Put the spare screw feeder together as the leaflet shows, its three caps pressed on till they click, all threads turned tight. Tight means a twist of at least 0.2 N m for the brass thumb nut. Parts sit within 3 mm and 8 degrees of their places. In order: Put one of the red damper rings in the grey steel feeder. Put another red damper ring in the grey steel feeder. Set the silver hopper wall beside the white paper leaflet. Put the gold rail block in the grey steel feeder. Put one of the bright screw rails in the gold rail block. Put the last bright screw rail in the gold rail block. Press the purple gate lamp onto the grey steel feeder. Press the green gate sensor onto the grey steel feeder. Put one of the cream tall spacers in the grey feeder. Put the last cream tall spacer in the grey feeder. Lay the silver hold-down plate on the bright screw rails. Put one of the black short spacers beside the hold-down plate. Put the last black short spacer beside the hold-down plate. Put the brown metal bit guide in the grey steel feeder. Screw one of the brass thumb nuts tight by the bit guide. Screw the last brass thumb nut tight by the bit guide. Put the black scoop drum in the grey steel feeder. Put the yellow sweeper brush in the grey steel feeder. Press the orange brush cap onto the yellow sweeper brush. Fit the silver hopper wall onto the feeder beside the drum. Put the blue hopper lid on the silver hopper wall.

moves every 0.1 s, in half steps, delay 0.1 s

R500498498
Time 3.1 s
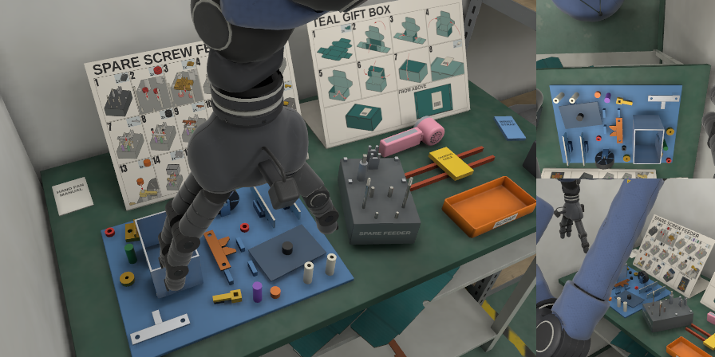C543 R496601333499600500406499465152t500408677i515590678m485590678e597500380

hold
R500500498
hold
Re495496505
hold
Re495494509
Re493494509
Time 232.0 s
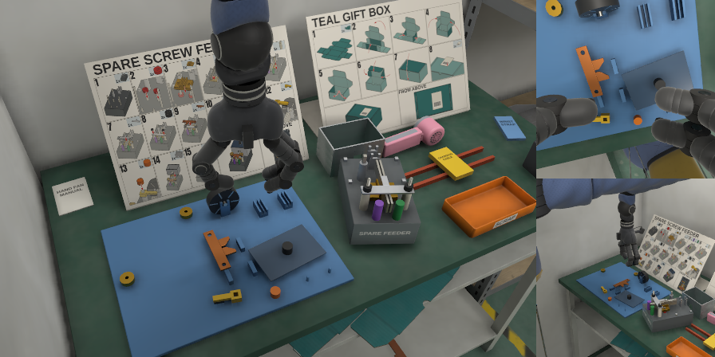C543 R488640392500600502598499519048t500464659i515534660m485535660e577504425

R452568488498460502500
R464574491498470502500e456546486
R477578493498482502500e464546487
R489570495500492502500
R496558497
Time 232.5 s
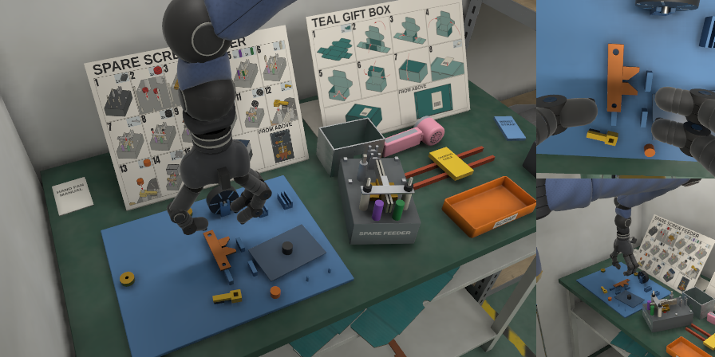C543 R479661390501600500591500542048t500464659i515534660m485535660e564516421

R499544496
R500530498
R500514498
hold
hold
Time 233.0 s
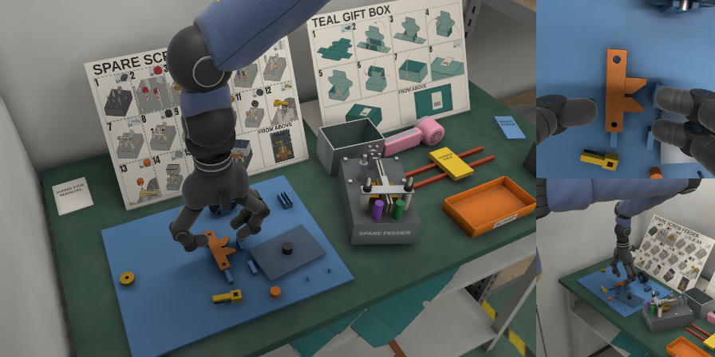C543 R478669390500600500591500542048t500464659i515534660m485535660e563521420

R498506498
R496518499
R496526499500498500500
R498526498
R502520498
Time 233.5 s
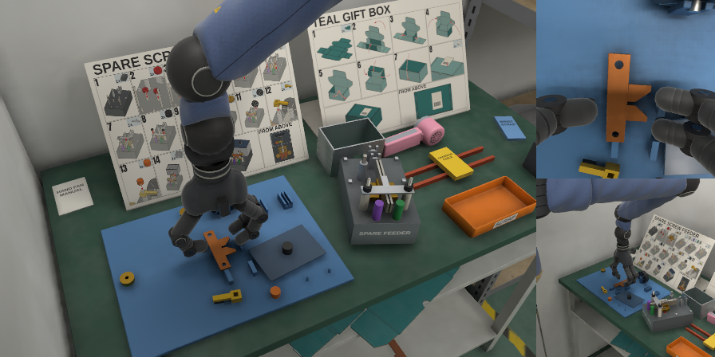C543 R478675391500600500590500543048t500464659i515534660m485535660e561525419

R502512498
R500504498
R499500496
hold
hold
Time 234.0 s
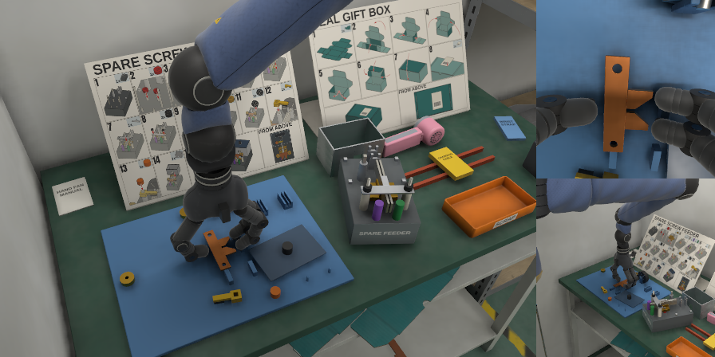C543 R478677391500600500590500543048t500464659i515534660m485535660e561526419

Rt500503500i500496500m500496500
Rt500504500i500495500m500495500
Ri500495500
R499496496t500506500i500495500m500495500
Ri500495500m500495500
Rt500504500i500495500m500495500
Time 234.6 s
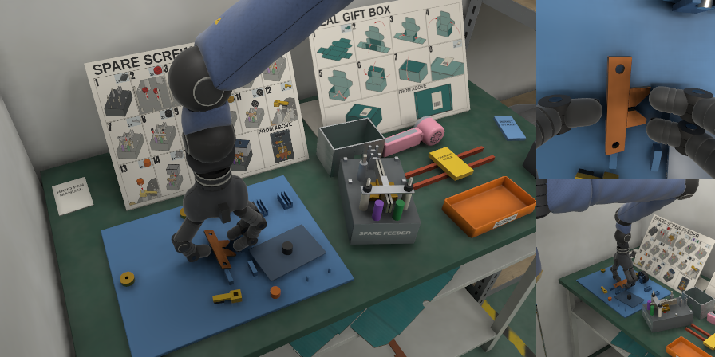C543 R478677390500600500590500543035t500470659i515527660m485528660e561526419

Rt500503500i500495500m500495500
Ri500495500m500495500
Rt500503500i500495500m500495500
Rt500504500i500495500m500495501
Rt500504500i500495500m500495501
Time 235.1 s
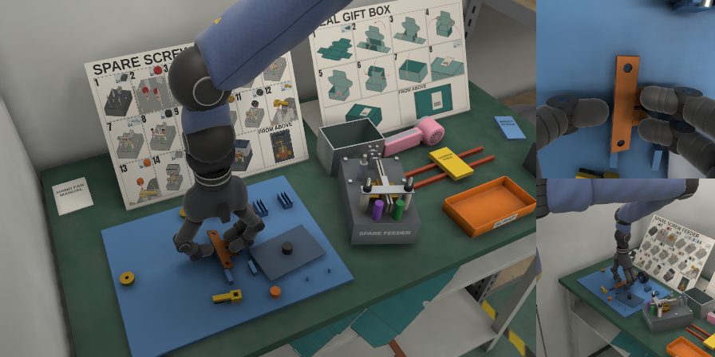C543 R478677390500600500590500543023t500475659i515520660m485521660e561526419

Rt500504500i500495500m500495500
Rt500504500i500495500m500494500
Rt500504500i500495500m500494500
Rt500500499i500495500m500495500
Ri500495500m500494500
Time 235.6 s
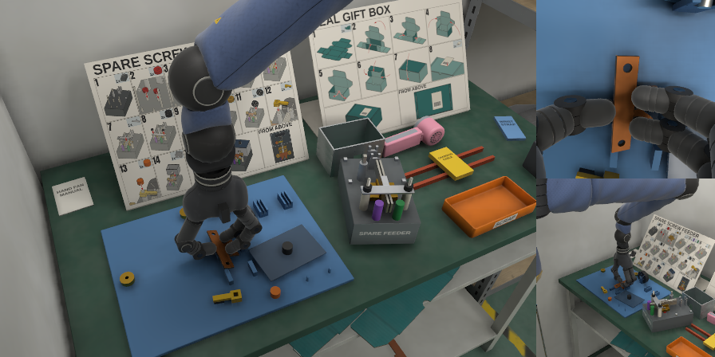C543 R478676390500600500590500543010t500480660i515513660m485513661e561526419

Ri500495500m500494500
Rt500502499i500500499m500499499
Rt500504499i500499499m500499499
Rt500505499m500500499
Ri500498499m500498499
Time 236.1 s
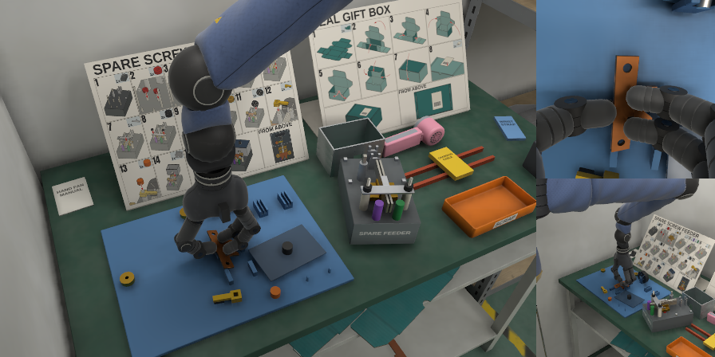C543 R478676390500600500590500543006t500481658i515510659m485509659e561526419

Rt500504499
R502500498i500498500
Rt500503499
Rm500499500
Rt500503499i500499500m500499500
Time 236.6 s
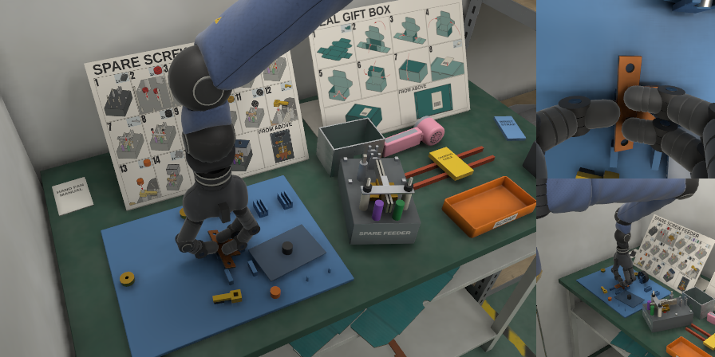C543 R478676390500600500590500543001t500484658i515508658m485507658e561526419

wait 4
R500496498t500502499i500500501m500500501
R500494498t500498499i500506501m500506501
R502488498t500494500i500512502m500512502
R502484498t500493500i500513501m500513501
R499478496
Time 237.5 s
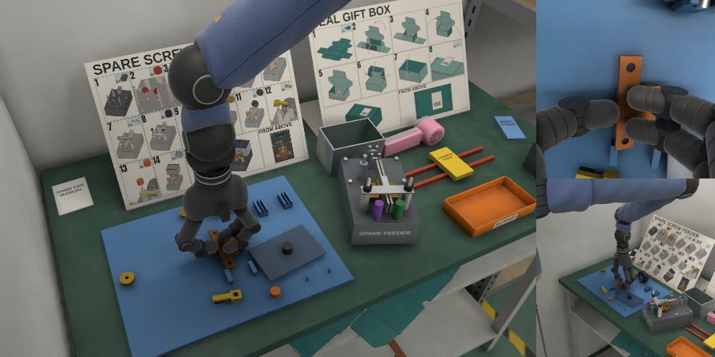C543 R478675390500600500590500543012t500480658i515515660m485515660e561525419

R499474496
R500472498
R502472498
R500472498
R500476498
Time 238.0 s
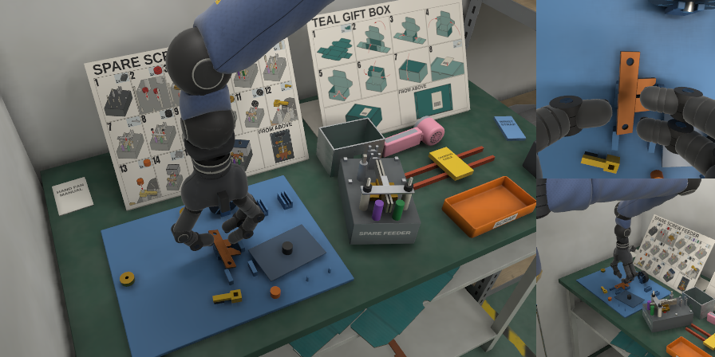C543 R478668390500600500590500543022t500477658i515521660m485521660e563521420

R500486498
R499494496500500500500
hold
hold
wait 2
R502494498498514502500t500492500i500508500m500508500
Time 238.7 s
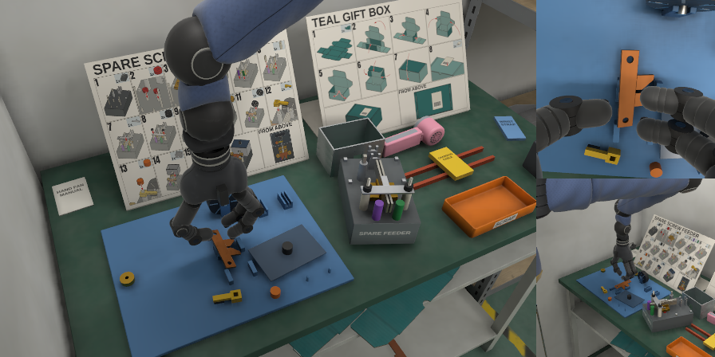C543 R478666390499600500590500543022t500477658i515521660m485521660e563520420

R502492498499528504500t500485503i500516505m500517505e523508507
R502492498497532506500t500483511i500523517m500523517e523508507
R500492498497534506500t500478517i500520515m500520515e529514508
R500494498497534506500t500481513i500519510m500519510e531520508
R500492498495532505500
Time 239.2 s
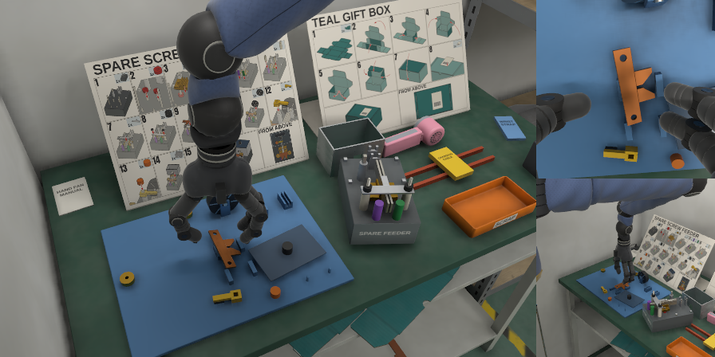C543 R478665390494600498599506514078t500449675i515550676m485550677e570522422

R502494498495532505500t500495502
R501494496495534505500
R500492498495534505500t500498500
R500494498495532505500i500501500
R501494496493532505500
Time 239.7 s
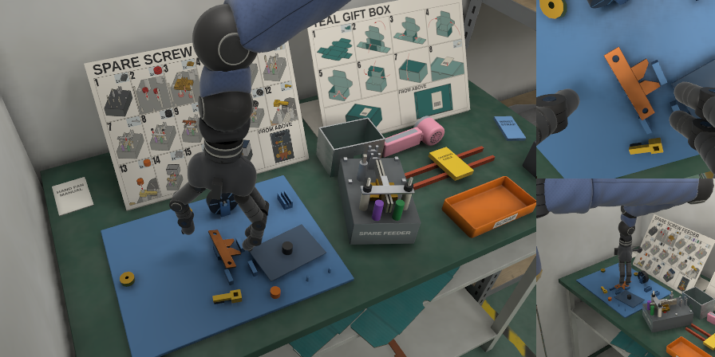C543 R478664390488599495598511481091t500443677i515556678m485556678e578526424

R502494498493532505500
R500492500493532505500
R500494498492532503500e523510503
R499494496492532503500
R499494496492532503500
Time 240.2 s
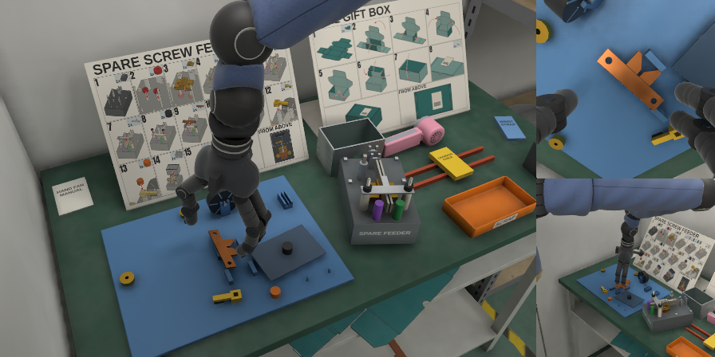C543 R478662390483598492586511451091t500442677i515556678m485556678e586530425

R502496498490532503500
R502496498490532503500
R502500498490532503500
R500500498490532503500
R500500498490532503500
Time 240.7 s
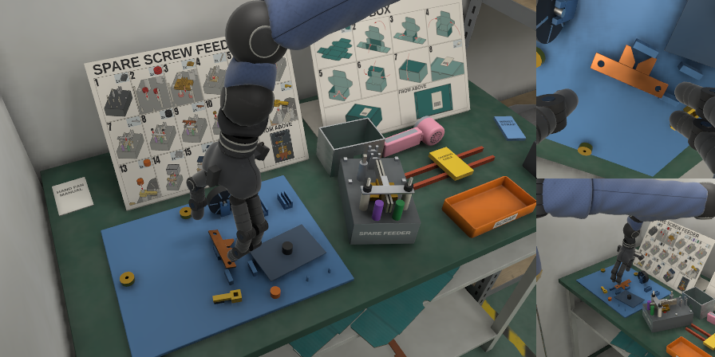C543 R478662391477597489567508426091t500442677i515556678m485556678e593535425

R502502498490532503500
R500502498488532502500e522516499
R501502496488532502500
R500502498488530504500
R502504498490528501500
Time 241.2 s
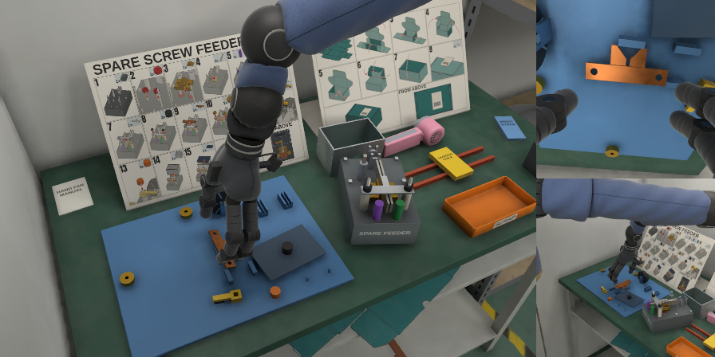C543 R478664391471595487540500409091t500442677i515556678m485556678e600540425

R501502496494516501500
hold
hold
R500498498500500500500
Rt500496500i500504500m500504500
R502506500
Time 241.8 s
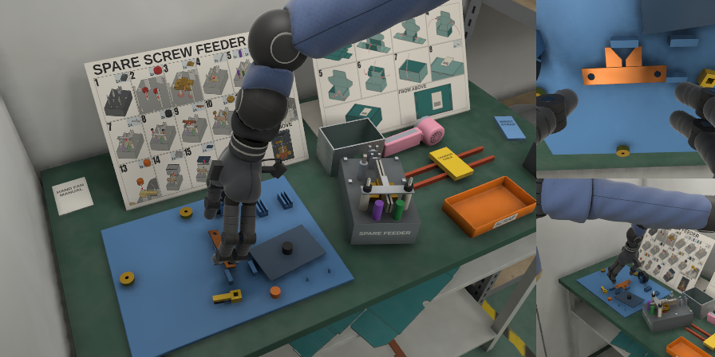C543 R478664390470594486534497406093t500441677i515557678m485557678e601541425

R504514501
R504522501502500498500
R502526500
R499526496502500498500
R499522496502500498500
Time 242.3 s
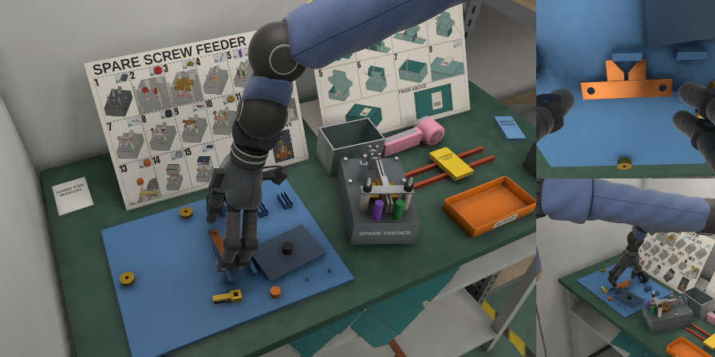C543 R479671391472595487534497406099t500439677i515560678m485560678e600544424

R500514498
R500510498
hold
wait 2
R502498498t500506500i500495500m500495500
Ri500494500
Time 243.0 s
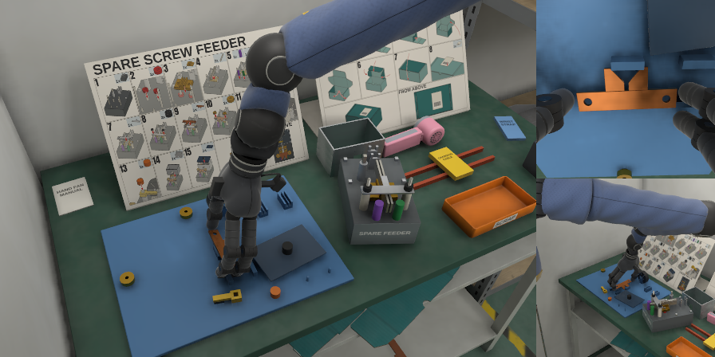C543 R479674391472595487534497406098t500439677i515560678m485559678e599546423

R502498498m500495500
Rt500498499i500499500m500499500
Rt500502500i500496500m500497500
Rt500508500i500492500m500494500
Rt500512500i500489500m500491500
Rt500510500
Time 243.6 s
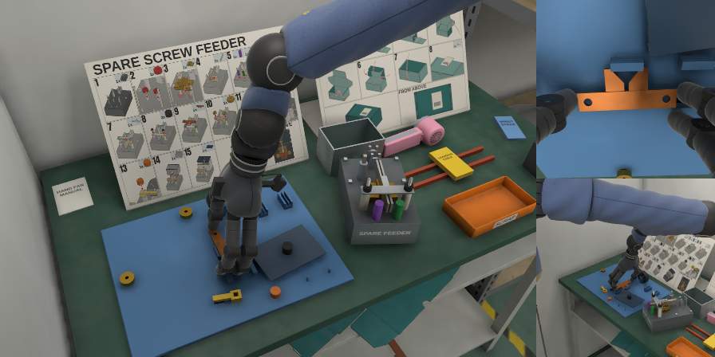C543 R479674391472595487534497406088t500444677i515558678m485551678e599546423

Rt500512499i500485500m500492500
hold
Rt500508499i500488500m500499500
R501496496t500505500i500489500m500503500e494496501
R501492496t500503500i500491500m500504500
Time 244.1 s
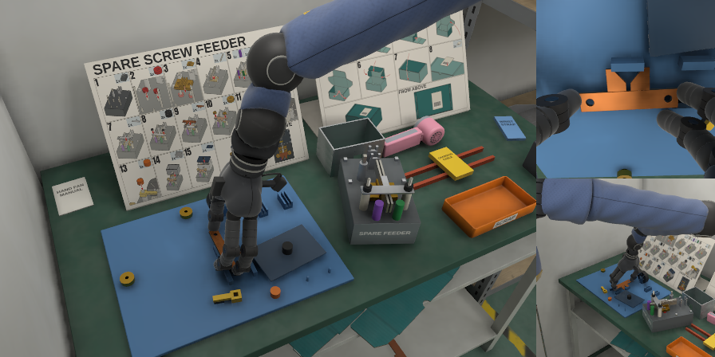C543 R479674391472595487534497406083t500446677i515558678m485543678e599545424

R500488498t500503500m500504500
R498484498t500503500i500492500m500503500
R500482498
R500480498t500503500
R499476496t500499500i500501500m500505500
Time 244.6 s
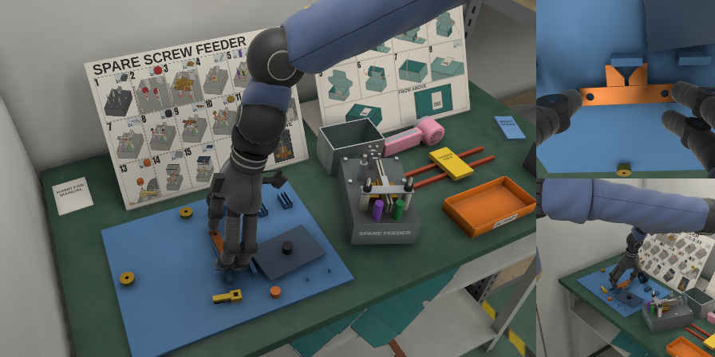C543 R479671391472595487534497406079t500447677i515551678m485548678e600543424

R499472496500500498500
R500476498
R500486498
hold
hold
